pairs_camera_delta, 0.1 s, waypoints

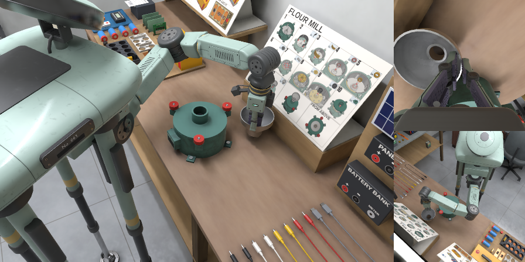R 190 -21 1072, 1 70 71, -34 67 -65, 7. Base. Camera 1651, 0 -70 -71

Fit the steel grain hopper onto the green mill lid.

position x=+0 y=+0 z=+0 rotation rx=+0.0 ry=+0.2 rz=+0.4 grip=-7 | base forward=+0 left=+0 turn_left=+0.0
